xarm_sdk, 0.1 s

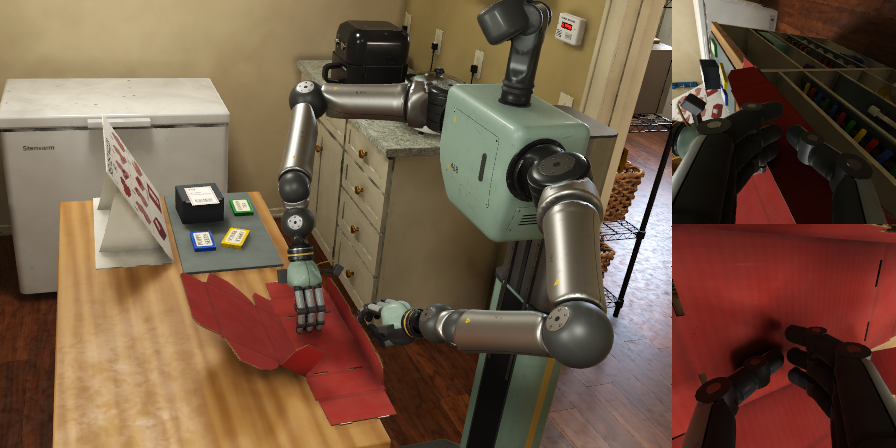R 454 -36 882, -2 48 -88, -4 88 48, 2, tips 0 -9 143, 23 10 147, 0 10 147, -23 10 146. L 328 38 920, 22 -82 -53, -14 51 -85, 4, tips 0 11 145, 23 -10 147, 0 -10 147, -23 -12 147. Base. Camera 893 1242 1821, -32 -84 -45, -95 31 9
right.set_servo_cartesian([453.7, -36.5, 881.7, 151.3, 0.1, -177.7])
right.set_gripper_position(13)
right.move_thumb(0.0, -9.2, 143.2)
right.move_index(23.0, 10.2, 146.9)
right.move_middle(0.0, 10.4, 146.8)
right.move_ring(-23.0, 9.9, 146.2)
left.set_servo_cartesian([328.4, 38.3, 920.3, -121.7, 0.1, -164.9])
left.set_gripper_position(24)
left.move_thumb(0.0, 11.3, 144.6)
left.move_index(23.0, -9.9, 146.6)
left.move_middle(0.0, -9.9, 147.0)
left.move_ring(-23.0, -12.1, 147.2)
base.move(0.0, 0.0, 0.0)

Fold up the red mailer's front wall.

right.set_servo_cartesian([451.5, -39.0, 872.0, 151.8, -0.5, -177.6])
right.set_gripper_position(190)
right.move_thumb(0.0, -35.9, 150.1)
right.move_index(23.0, 10.4, 147.1)
right.move_middle(0.0, 10.7, 146.4)
right.move_ring(-23.0, 10.2, 146.3)
left.set_servo_cartesian([297.1, 38.6, 900.7, -109.7, -0.1, -162.2])
left.set_gripper_position(26)
left.move_thumb(0.0, 11.4, 144.6)
left.move_index(23.0, -10.1, 146.7)
left.move_middle(0.0, -10.1, 147.0)
left.move_ring(-23.0, -9.0, 146.2)
base.move(-0.1, 0.0, 0.0)
